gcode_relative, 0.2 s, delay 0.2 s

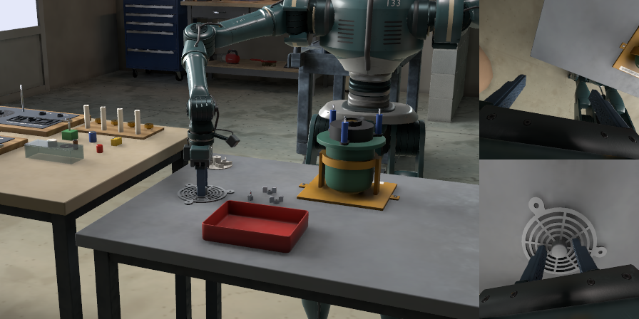R 501 -380 18, 0 0 -100, 98 20 0, 46. L 299 373 310, 0 0 -100, 0 -100 0, 110. Base. Camera 2080 114 599, -93 -23 -29, -24 97 0

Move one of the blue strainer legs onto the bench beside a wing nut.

T1 G91 G1 X-0.2 Y-0.1 Z19.1 A0.0 B0.0 C0.0 S45.9
